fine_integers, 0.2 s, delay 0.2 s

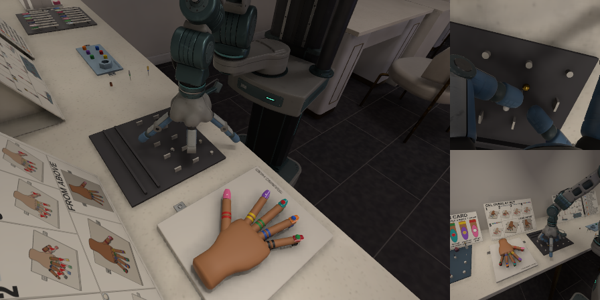R 493 30 29, 2 -2 -100, 72 70 0, 13, tips 0 -16 127, 124 0 138, 0 16 127, -124 0 138. Base. Camera 860 379 510, -60 -38 -70, -61 79 9
49285,2960,2897,12125,28685,-203,1337,0,-1621,12726,12382,0,13800,0,1617,12743,-12387,0,13829,0,0,0

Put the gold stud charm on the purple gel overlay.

49298,2975,273,11406,28981,-203,1348,0,-1633,12738,12391,0,13790,0,1640,12764,-12417,0,13795,1,0,-2
